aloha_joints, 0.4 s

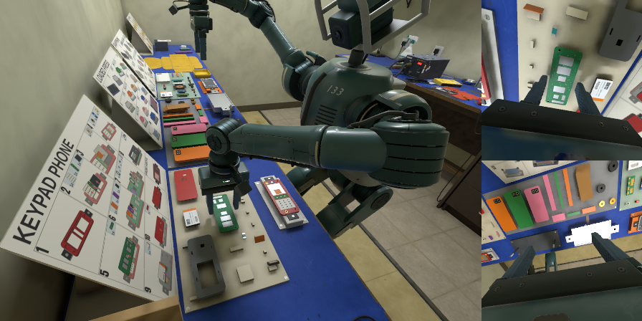R joints 152 49 -131 83 -55 105 -156, 433 -348 280, 0 0 -100, 0 -100 0, 110. L joints 115 40 -120 98 -73 74 -38, 477 196 30, 0 0 -100, 100 1 0, 55. Torso joints 245. Base. Camera 580 596 480, -27 -76 -59, -95 30 5
[2.002, 0.691, -2.091, 1.718, -1.265, 1.298, -0.667, 0.50, 2.647, 0.847, -2.292, 1.444, -0.959, 1.827, -2.717, 1.00, 0.245, 0.000, 0.000, 0.000]

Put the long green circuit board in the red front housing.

[1.982, 0.689, -2.098, 1.722, -1.283, 1.278, -0.660, 0.50, 2.647, 0.847, -2.292, 1.444, -0.959, 1.827, -2.717, 1.00, 0.245, 0.000, 0.000, 0.000]
